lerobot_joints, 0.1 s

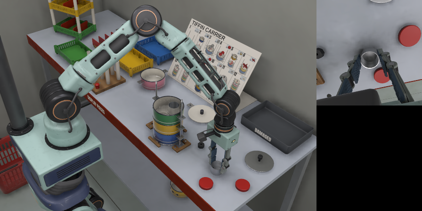R joints 11 51 -39 97 42 47 -70, 437 -326 40, 1 0 -100, 0 -100 0, 43. Torso joints 405. Base. Camera -271 -872 1011, 48 61 -63, 78 -62 0
{"j1.pos": 11.1, "j2.pos": 50.6, "j3.pos": -39.2, "j4.pos": 97.4, "j5.pos": 42.4, "j6.pos": 47.5, "j7.pos": -69.8, "grip.pos": 31, "t1.pos": 405.3, "forward.pos": 0.0, "left.pos": 0.0, "turn_left.pos": 0.0}

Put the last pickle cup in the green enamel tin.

{"j1.pos": 10.1, "j2.pos": 48.5, "j3.pos": -40.4, "j4.pos": 97.7, "j5.pos": 40.7, "j6.pos": 49.2, "j7.pos": -68.6, "grip.pos": 24, "t1.pos": 405.3, "forward.pos": 0.1, "left.pos": 0.0, "turn_left.pos": 0.0}
